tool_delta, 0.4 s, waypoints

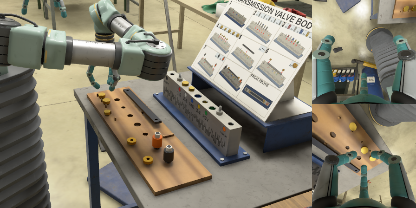R -146 554 1153, 0 100 0, -70 0 72, 40, tips 0 -28 147, 24 14 147, -24 14 147. L -370 363 1354, 0 100 0, 79 0 -61, 142, tips 0 82 147, 71 -41 147, -71 -41 147. Base. Camera 644, 2 48 88, 100 -4 0

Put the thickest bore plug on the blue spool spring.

R499501531500500499499t500500500i501500500m500500500 L500500500500500500500 B500500500
